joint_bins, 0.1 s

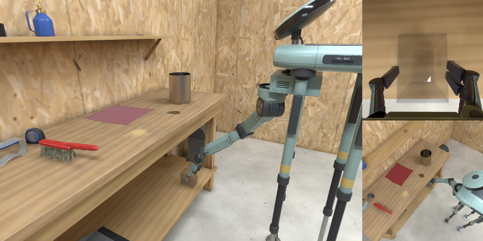R joints 59 49 -109 57 -130 34 23, 769 -165 314, 38 0 -93, -1 -100 0, 103. Torso joints 586. Camera 63 1182 1345, 47 -81 -35, -87 -50 -1

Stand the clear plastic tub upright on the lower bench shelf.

128 128 128 128 128 128 128 255 128
